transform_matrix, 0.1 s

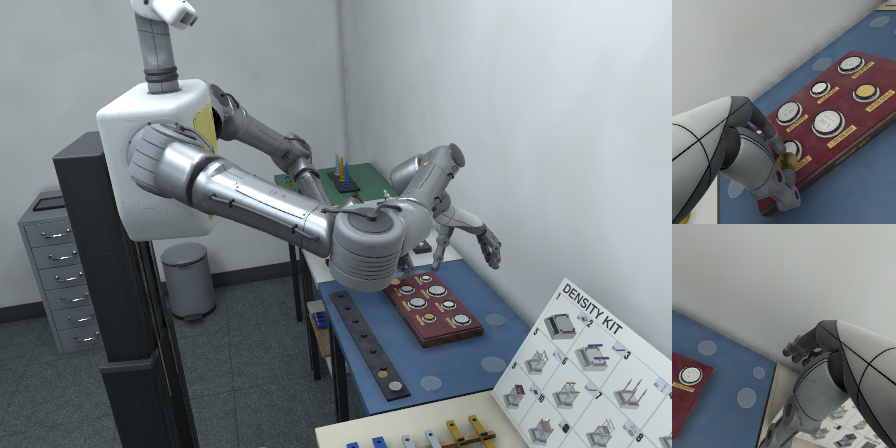R 647 -115 273, 0 0 -100, 100 0 0, 104, tips 9 -10 133, 25 112 135, 7 113 135, -11 113 131. L 545 186 67, 1 -7 -100, -100 -6 0, 12, tips 16 -31 123, 18 -70 124, 7 -48 68, -11 -47 61. Base. Camera 335 -1167 851, 4 91 -40, 100 -7 -6
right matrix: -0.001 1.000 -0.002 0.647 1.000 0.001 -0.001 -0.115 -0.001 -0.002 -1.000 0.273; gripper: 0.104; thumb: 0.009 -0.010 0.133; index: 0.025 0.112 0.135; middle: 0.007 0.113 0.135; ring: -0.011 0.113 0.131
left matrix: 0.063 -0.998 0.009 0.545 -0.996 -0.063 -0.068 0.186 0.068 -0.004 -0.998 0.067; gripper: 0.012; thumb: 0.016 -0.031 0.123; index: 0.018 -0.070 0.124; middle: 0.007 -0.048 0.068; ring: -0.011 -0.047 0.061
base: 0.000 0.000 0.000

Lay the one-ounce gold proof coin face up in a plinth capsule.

right matrix: -0.001 1.000 -0.003 0.647 1.000 0.001 0.000 -0.115 0.000 -0.003 -1.000 0.273
left matrix: 0.049 -0.999 0.010 0.567 -0.999 -0.049 -0.016 0.196 0.016 -0.009 -1.000 0.064; gripper: 0.000; thumb: 0.017 -0.045 0.118; index: 0.021 -0.055 0.118
